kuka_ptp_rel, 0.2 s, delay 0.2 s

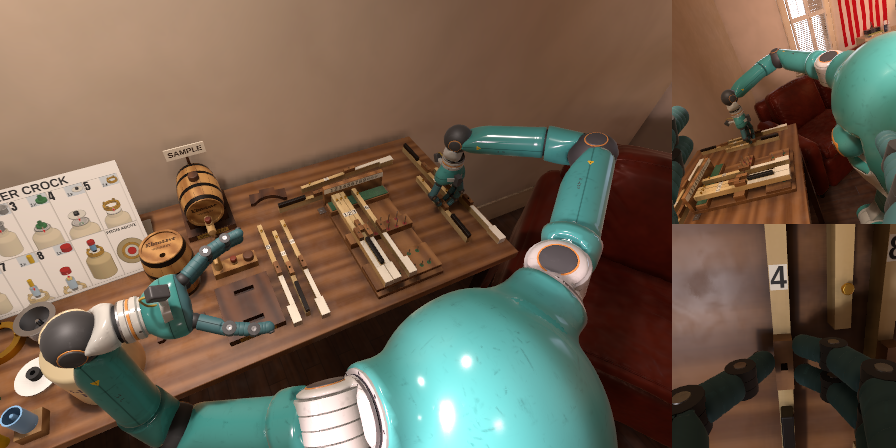R joints 107 90 -88 102 -83 77 -48, 501 -381 40, 0 -5 -100, -13 -99 5, 12, tips 0 -15 145, 12 14 147, -12 15 146. L joints 53 52 52 118 -33 96 -119, 279 273 393, -8 -99 -7, -93 10 -35, 126, tips 0 75 145, 12 -74 147, -12 -74 147. Torso joints 387. Base. Camera -67 315 893, 57 -32 -75, -49 -87 0

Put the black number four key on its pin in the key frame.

R: GRIP(0.0)
R: SET_thumb({thumb_x 0.0, thumb_y 3.5, thumb_z -1.7})
R: SET_index({index_x 0.0, index_y -4.7, index_z -1.3})
R: SET_middle({middle_x 0.0, middle_y 0.9, middle_z -0.4})
